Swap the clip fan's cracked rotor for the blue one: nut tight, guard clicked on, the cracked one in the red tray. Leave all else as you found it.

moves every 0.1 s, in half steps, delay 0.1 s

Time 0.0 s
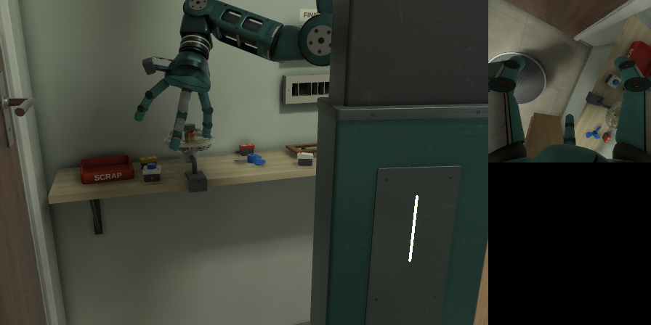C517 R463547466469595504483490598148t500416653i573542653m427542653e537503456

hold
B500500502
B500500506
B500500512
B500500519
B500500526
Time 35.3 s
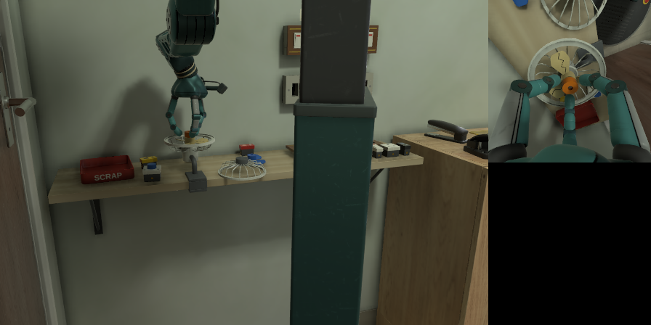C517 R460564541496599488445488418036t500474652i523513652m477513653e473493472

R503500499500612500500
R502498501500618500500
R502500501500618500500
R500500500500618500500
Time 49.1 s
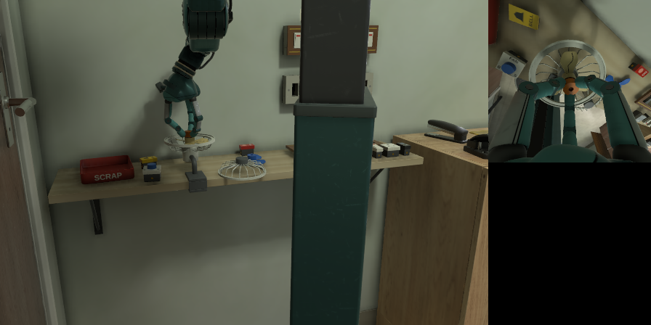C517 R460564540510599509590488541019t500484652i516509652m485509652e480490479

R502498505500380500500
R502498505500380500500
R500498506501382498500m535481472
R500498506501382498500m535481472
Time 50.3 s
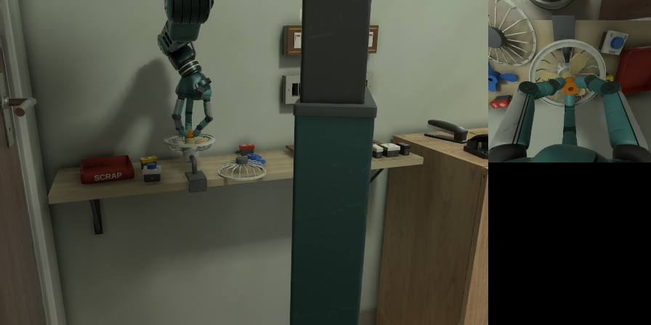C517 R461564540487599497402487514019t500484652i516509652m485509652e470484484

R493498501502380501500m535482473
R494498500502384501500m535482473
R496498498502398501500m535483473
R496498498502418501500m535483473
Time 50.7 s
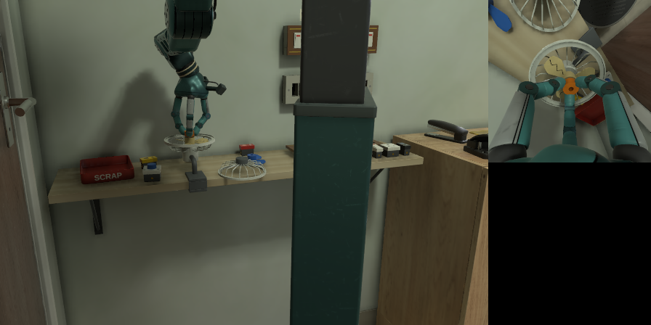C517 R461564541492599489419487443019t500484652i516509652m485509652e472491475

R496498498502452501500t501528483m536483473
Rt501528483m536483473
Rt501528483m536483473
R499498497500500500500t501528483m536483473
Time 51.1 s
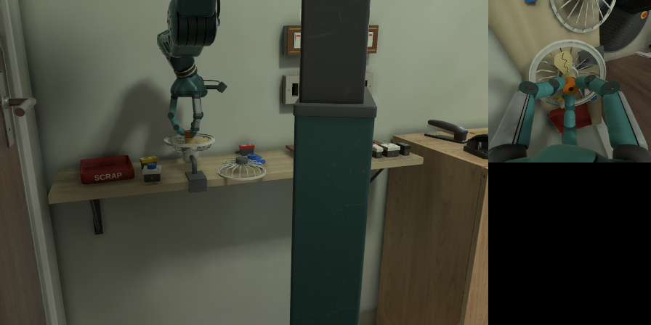C517 R461564541498599488455488411019t500484652i516509652m485509652e474494470

Rt501528483m536483473
Rt501528483m536483473
Rt501528483m536483473
Rt501528483m536483473
Rt501523487i472484481m530486480
Rt500509496i488493494m513494494
Rt500499500i500500501m500500501
Rt500499500i501500500m499500500
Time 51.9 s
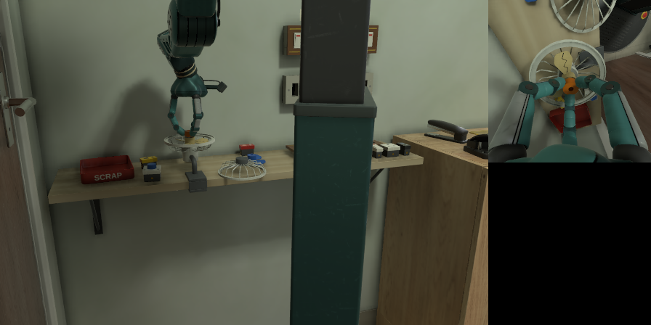C517 R461564541498599488455488411020t500483652i517510652m484509652e474494470

Rt500499499i501501499m499501499
Rt500499499i502501499m499501499
Rt500496499i504502499m496502499
Rt500493500i505503500m494503500
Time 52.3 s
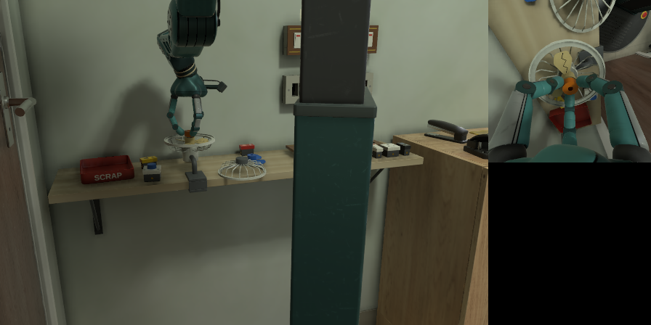C517 R461564541498599488455488411025t500480652i519511652m482510652e474494470

Ri503502500m495503500
Rt500497501
R499500502500502500500m499500500
R500500500500526500500
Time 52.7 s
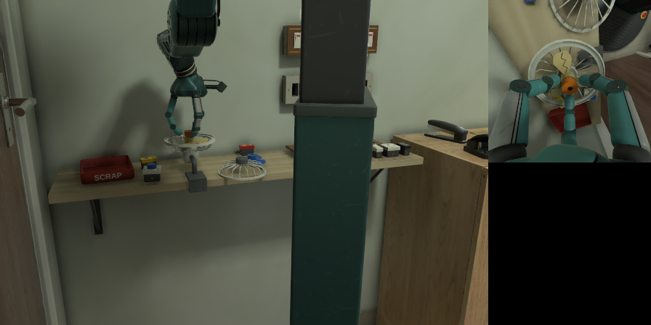C517 R460564541498599488455488412037t500474652i523513652m477513652e474494470

R500500500500554500500
R500500500500584500500i500500501
R500500500500606500500
R500500500500616500500
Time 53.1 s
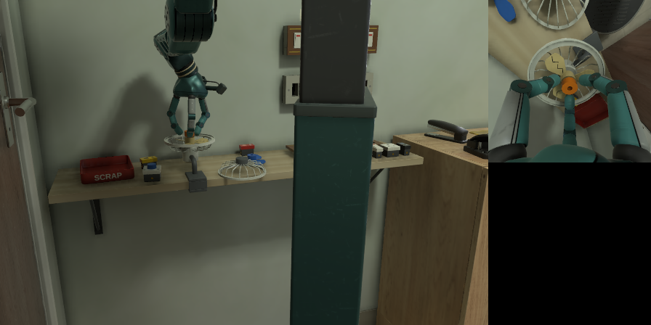C517 R460564540492599490421488440037t500474652i523513652m477513652e472492474

R500500500500618500500
R503498499500618500500
R503498499500618500500
R501500498500618500500
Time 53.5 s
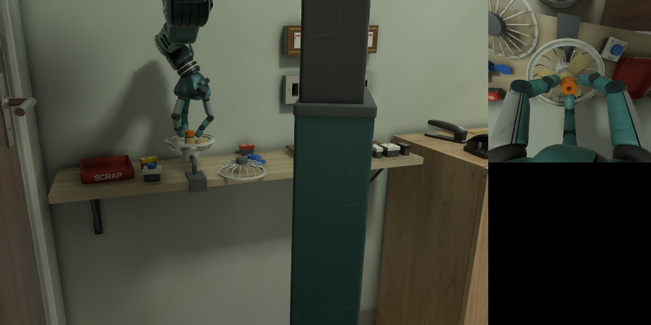C517 R460564540487599499403487521037t500474652i523513653m477513652e470485484

R500500500500618500500
R500498500500618500500
R500498500498618499500
R499500497498618499500
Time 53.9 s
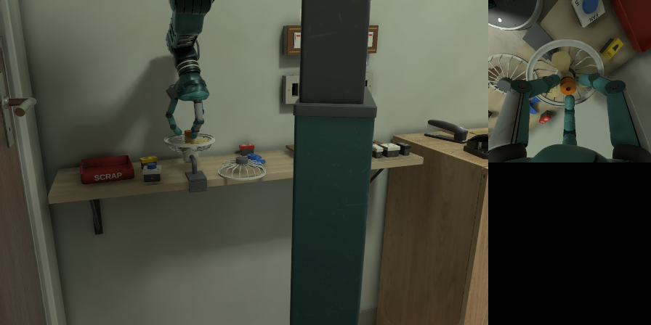C517 R460564541490599509444487582037t500474652i523513653m477513652e471478491

R499500497500618500500
R500500500502618501500
R500500500502618501500
R498500499499618502500
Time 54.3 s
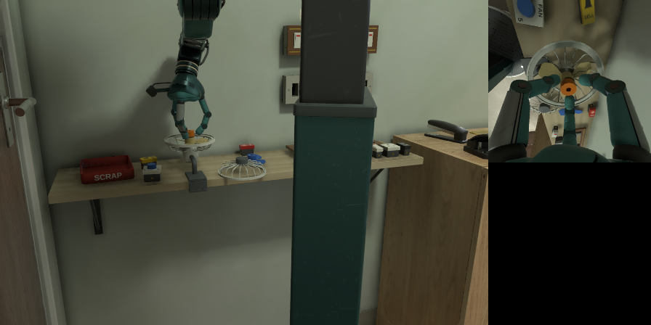C517 R460564541500599513525487596037t500474652i523513653m477513652e476481489

R498500499499618502500
R500500500500618500500
R500500500500618500500
R500500500502618501500
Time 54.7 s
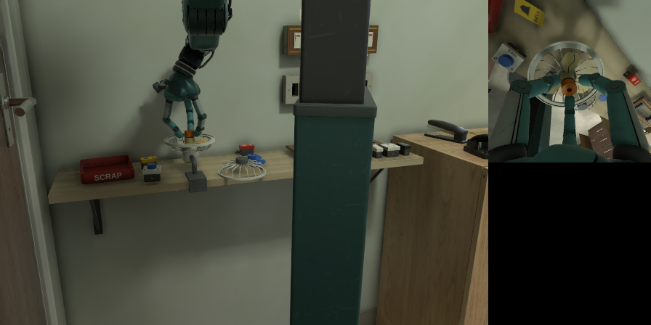C517 R460564541511599507593487534037t500474652i523513653m477513652e479489480

R500500500502618501500
R500500500500618500500
R500500500500614500500
R499500502502600501500
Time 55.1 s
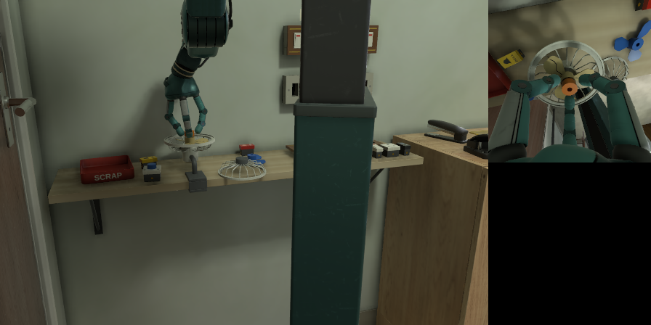C517 R460564541513599497587487452037t500474652i523513653m477513652e480495471

R497500501502580501500
R497500501500548500500
R501500498500518500500
R501500498
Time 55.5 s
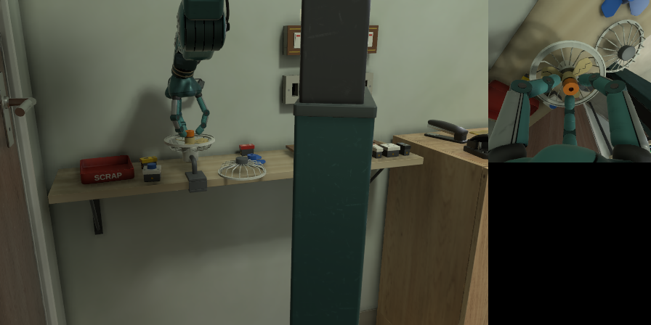C517 R460564541509599491554488417037t500474652i523513653m477513652e478496467

hold
hold
Rt500505500i495497500m504498500
hold
Rt500505500i495497500m504498500
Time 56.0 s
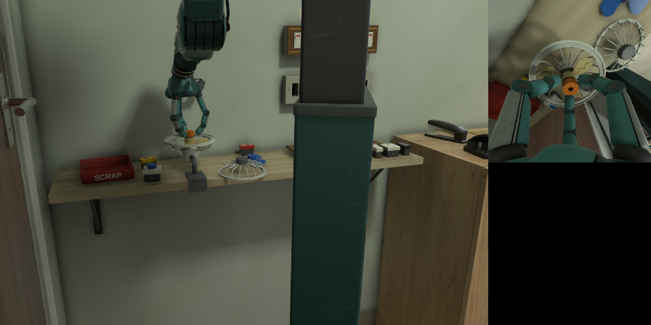C517 R460564541510599492554488417032t500476653i521512653m478512652e478497467

Rt500505500i495497500m504498500
Rt500505500i499499499m504498500
Rt500505500m504498500
Rt500504498i493496497m505497498
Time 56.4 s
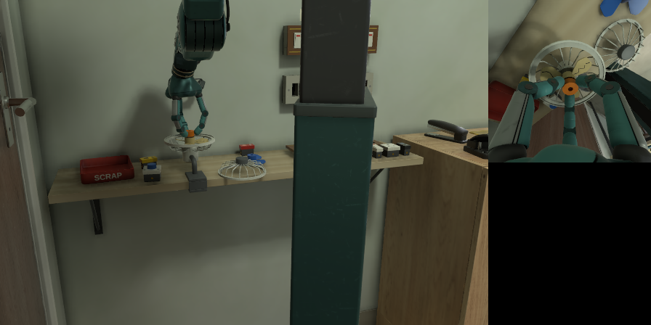C517 R460564541510599492555488417024t500481653i518510653m481511653e478497467

Rt500514493i479488489m518490490
Rt500520488i471483481m526485482
Ri472484482
R498500499500488500500m525486484
R498498499500460500500
R498498499500430500500
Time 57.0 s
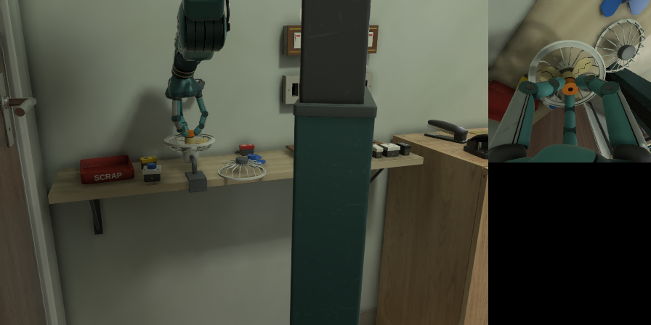C517 R460564541510599492555488417020t500483652i516509652m483510652e479497467

R499498497500404500500
R501498498500388500500t500521489i472484481m526486483
R500498500498382499500t500523487i469482478m529484480
R500498500500382500500t500526484i466480474m532482476
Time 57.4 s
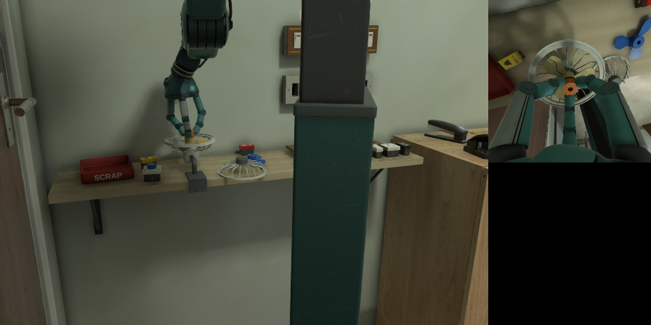C517 R460564540513599500594487469020t500483652i516509652m484509652e480495471

R500498500500382500500t500527483i465480472m533481474
R500498500500382500500
R502498501498382499500i465480473
R501498503498380499500
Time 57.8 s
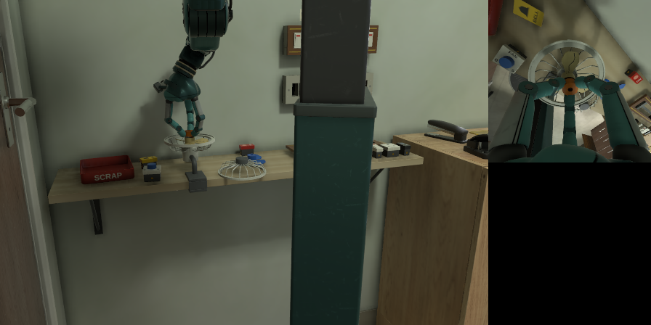C517 R460564540509599510585487551020t500483651i516509652m484509651e479489480

R501498503501380498500
R501498503501382498500
R501498503501382498500
R501498503501380498500
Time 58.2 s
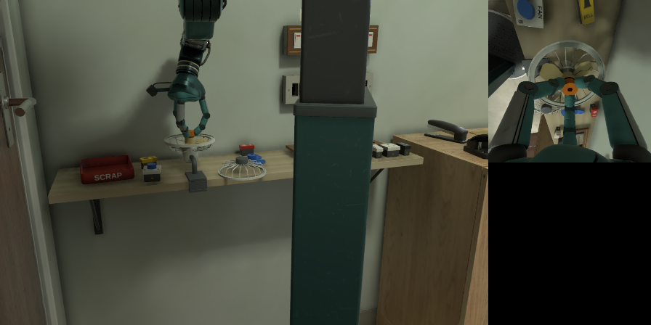C517 R460564540500599513528488595019t500483651i515509652m484509651e476481489

R500498504501380498500
R498498504501382498500
R498498504503380499500
R498498504503380499500
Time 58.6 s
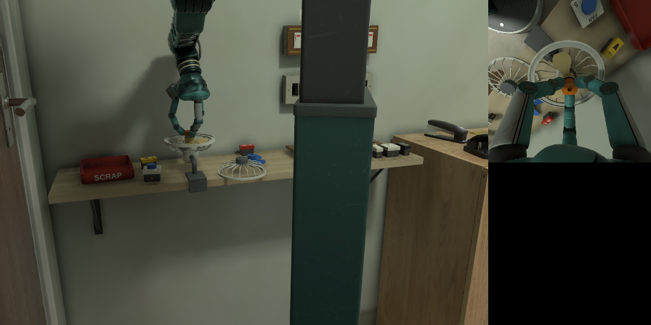C517 R461564540490599507446488584019t500483652i515509652m484509651e471478492

R498498506503380499500
R496498505503380499500
R496498505504380500500
R497498503504380500500
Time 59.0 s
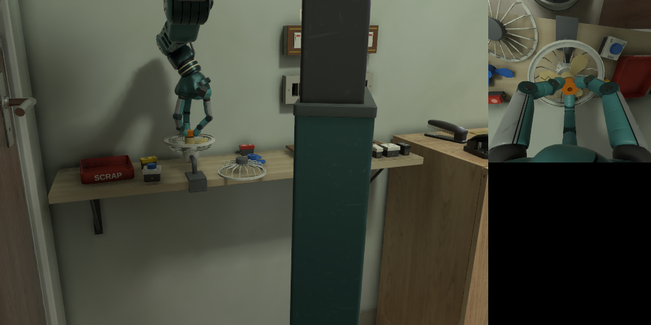C517 R461564540487599497402488515019t500483652i515509652m484509651e470485484

R495498502504380502500
R495498502502388501500
R497498503502406501500
R497498503504434502500
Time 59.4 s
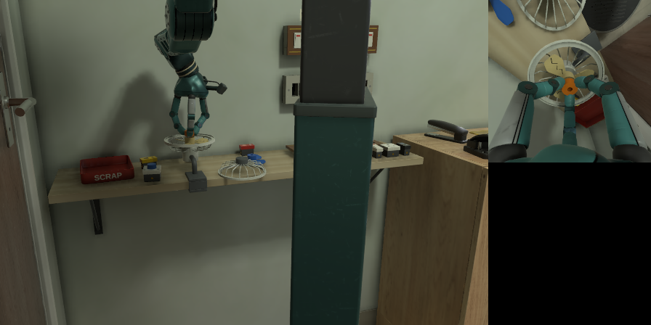C517 R461564540493599488425487436019t500483652i515509652m484509651e472492474

R497498501504468502500
hold
R497498501502498501500
hold
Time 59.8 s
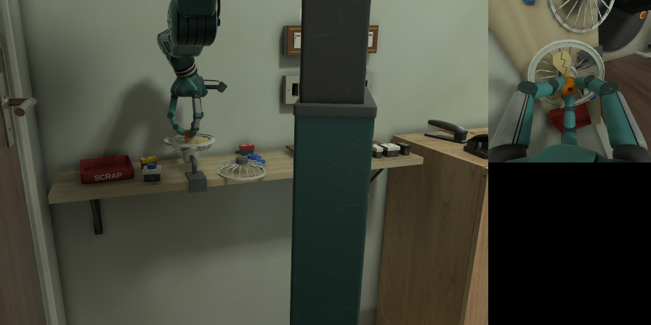C517 R461564540498599487455487412019t500483652i515509652m484509651e474494470

hold
Rt500516492i480488488m519489489
Rt500502499i498499499m502499499
Rt500499500i501500500m499500500
Rt500499500i501500500m499501500
Rt500498500i501500500m499501500
Ri501501499m498501499
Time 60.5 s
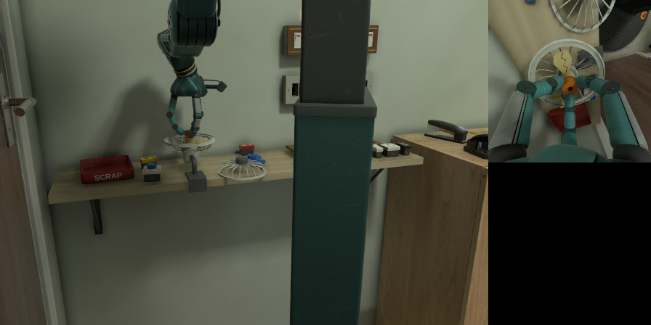C517 R460563541498599487456488411025t500480652i518511653m482510652e474494470

Rt500494500i505503499m496503500
Ri505503499
Ri504502500
Ri501501500
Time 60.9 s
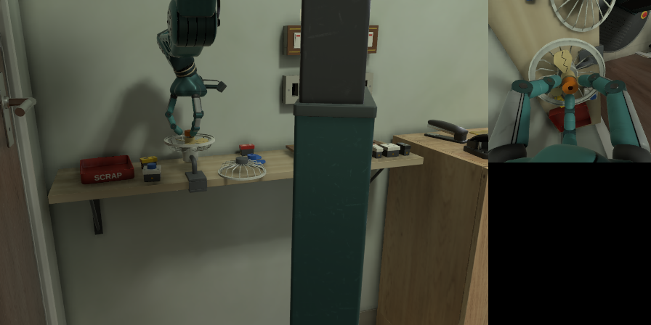C517 R460563541498599488456488411034t500475652i522513652m478512652e474494470

R500500500500514500500
R500500500500540500500
R500500500500570500500
R501500498500596500500
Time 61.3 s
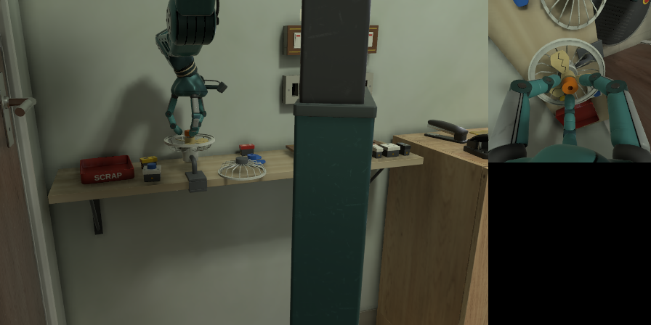C517 R460563541495599488439488421036t500474652i523513652m478513652e473494471

R503500499500612500500
R502500501500618500500
R502500501500618500500
R501498498498618499500
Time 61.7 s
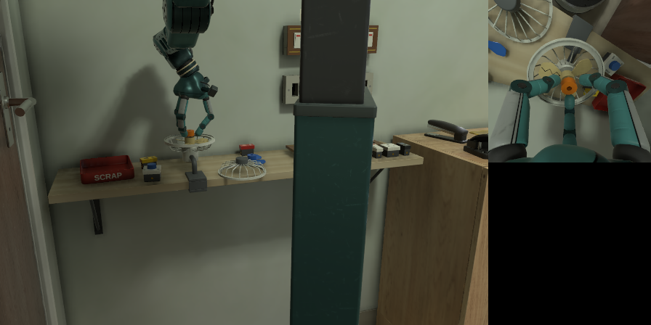C517 R460564541488599496401487489036t500474652i523513652m478513652e470488479

R501498498498618499500
R500498500500618500500
R500500500500618500500
R500500500500618500500
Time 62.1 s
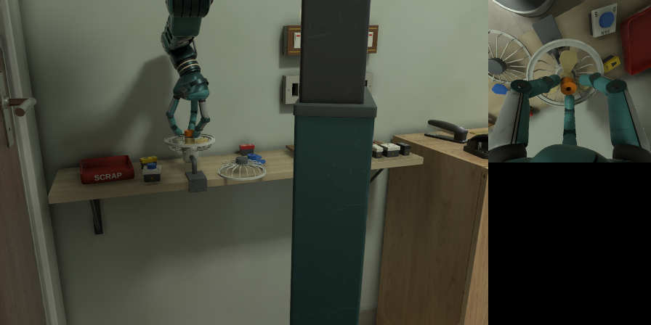C517 R460563540488599505421487559036t500474652i523513652m478513652e470480489

R501498498500618500500
R499500497500618500500
R499500497500618500500
R500500500500618500500
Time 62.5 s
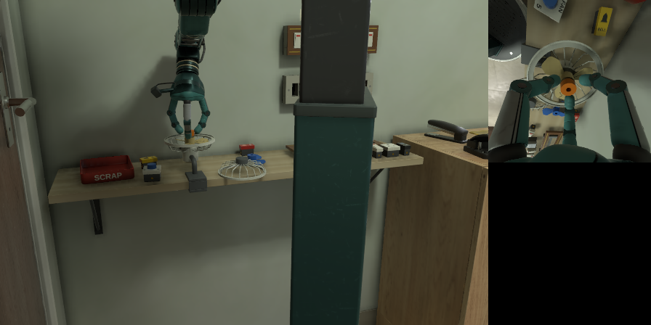C517 R460563541497599513504487599036t500474652i523513652m478513652e474479491

R500500500499618502500
R499500502499618502500
R500500500499618502500
R500500500498618504500
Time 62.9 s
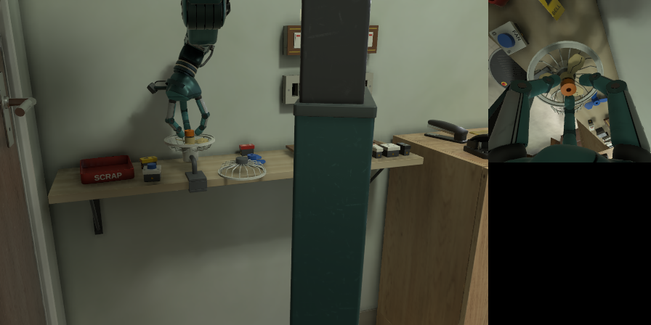C517 R460563541508599510578488562036t500474652i523513652m478513652e478486484

R501498498498618506500
R500498500496618509500
R500498500500618511500
R503500499502618512500
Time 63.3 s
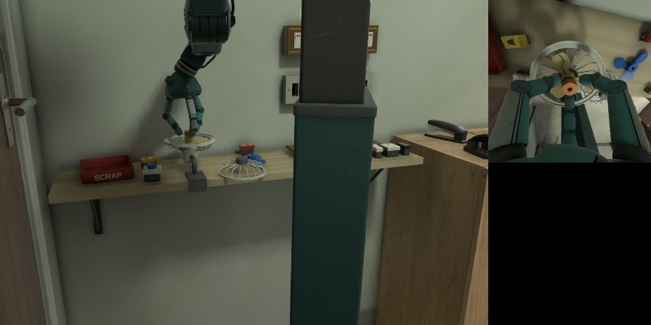C517 R460563541508600500598493482036t500474652i523513652m478513652e481493474

R501500498503608510500
R501498498503590508500
R498498499504564506500
R498500499503532503500
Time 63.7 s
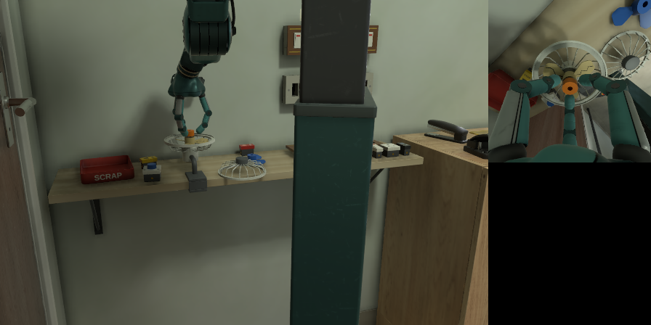C517 R460563541501600499561499421036t500474652i523513652m478513652e481498463

hold
hold
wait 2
Rt500504500i496498500m503498500
hold
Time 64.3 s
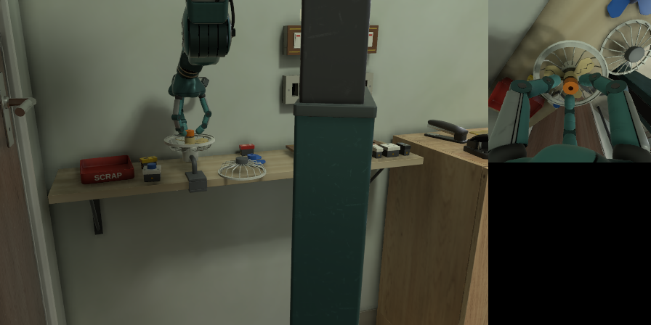C517 R460563541500600500555500416036t500474652i523513652m478513652e481499461

Rt500504500
Rt500504500i496498500m503498500
Rt500504500i496498500m503498500
Rt500504500i496498500m503498500
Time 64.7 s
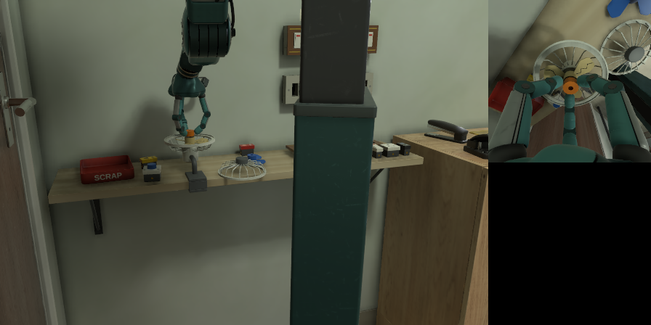C517 R460563541500600500555500416027t500479652i519511652m481511652e481499461

Rt500504500i501500500m504498500
Rt500503499i495497498m504498498
Rt500512494i482490490m516491491
Rt500518490i475485484m523487485
R500500500500488500500i476486485
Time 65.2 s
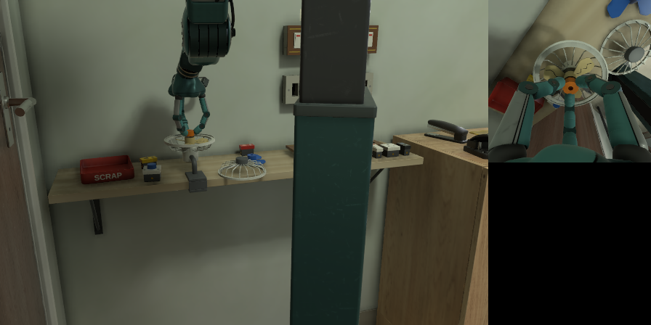C517 R460563541500600500555500416021t500483652i517510652m484509652e481499461

R499498497500466500500i477487486
R499498497500440500500
R501498498498416499500t500517491i476486485m523487485
R501498498500402500500t500516491i478487486m522488486
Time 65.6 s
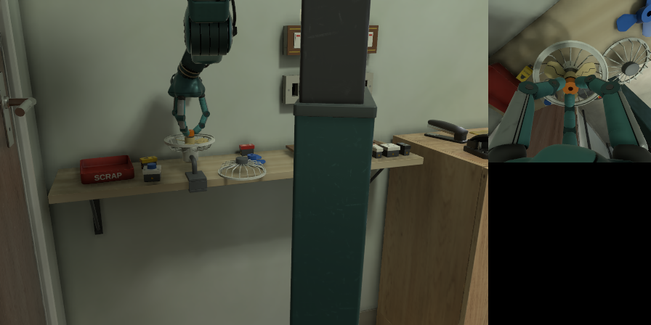C517 R460563541500600500573500431020t500484651i516509652m484509651e482498463

R501498498500396500500t500518490i475486484m525486484
R501498498500396500500t500521488i472484481m528484481
R502498501500396500500t500523486i469483478m530483478
R502498501500404500500
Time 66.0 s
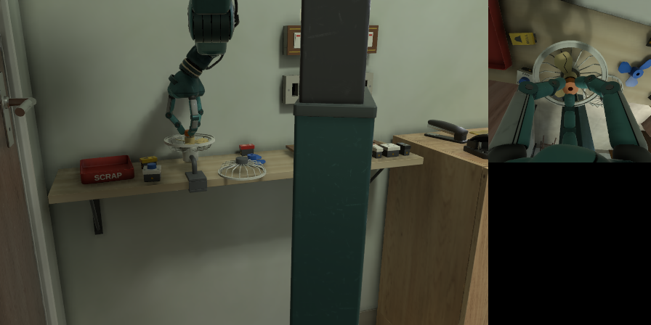C517 R460563540501600500600499507019t500484651i516509652m484509651e483492475

R502498501500420500500i470483478
R500496500500444500500
R500494500498474499500
R501494503t500520488i472484480m529484480
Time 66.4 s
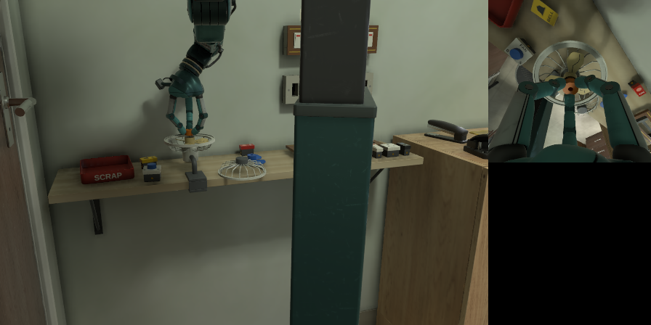C517 R460562540500600500584500554019t500484651i516509651m484509651e481484487

R502496501500500500500t500515492i478488487m522488486
Ri478488487m522488486
R500500500i478488487m522488486
Ri478488486m523488486
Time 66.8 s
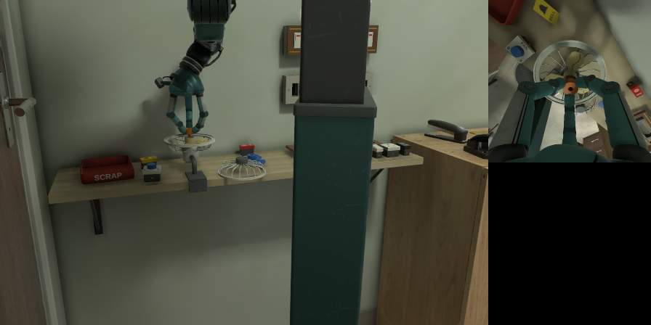C517 R460562540500600500584500555020t500484651i516509652m484509651e481483488

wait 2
R510484502500508500500t500514493i479489488m521488488
R524472504500518500500t500513494i481490489m519490489
R554480505500542500500t500511494i482491490m518491490
R580498505500564500500t500511495i484492491m517491491
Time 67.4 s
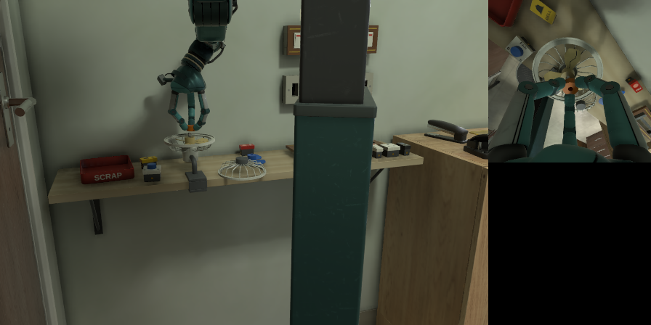C517 R462559541500600500587500550020t500484651i516509652m483510652e482485486

R597514507500578500500t500510495i484493492m516491491
R598522508500582500500t500511495i484492492m517491491
R596532509500582500500t500512494i482491490m518490490
R592538507501580498500t500514494i480490489m520489489
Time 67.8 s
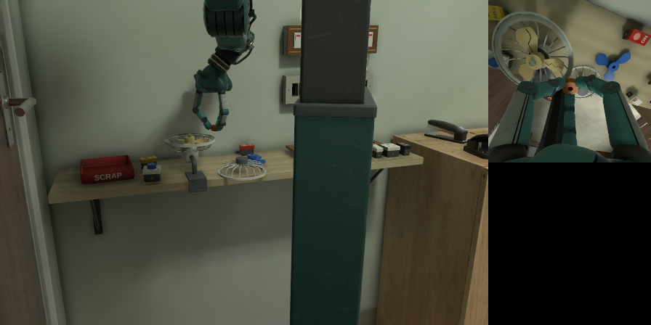C517 R481561542500600500600500500020t500483651i516509652m483510652e492490478

R592542507501580498500t500514493i479490488m520489488
R592542507501580498500i480490488m520489488
R594540508501580498500i480490489m520489488
R594540508501582498500i480490489m520489488
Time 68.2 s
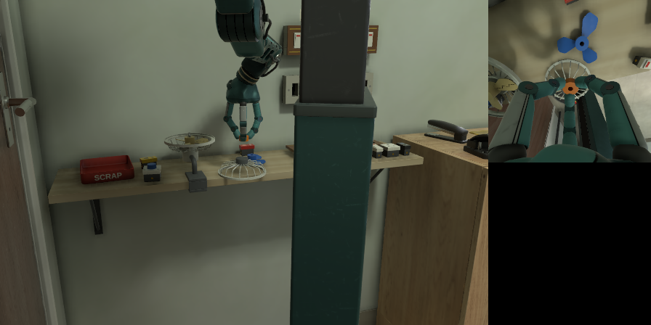C517 R500569544500600499583500444020t500483651i516509652m484510652e498492474

R591540509501580498500i480491489m520489488
R586538507501576498500t500513493i480491489m520489488
R569530506502560496500i480491489m520489488
R548522504502542496500i480491489m520489488
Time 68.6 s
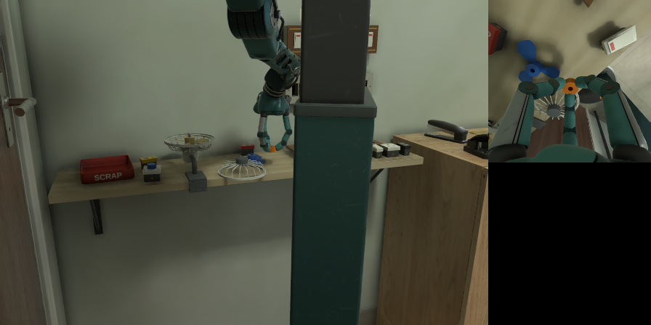C517 R517576545499600499544500410020t500484651i516509652m484510652e504490475

R526512504501522498500i480491489m520489488
Rt500511495i483493491m517491490
R500500500t500508496i486494493m514493492
Ri486494493
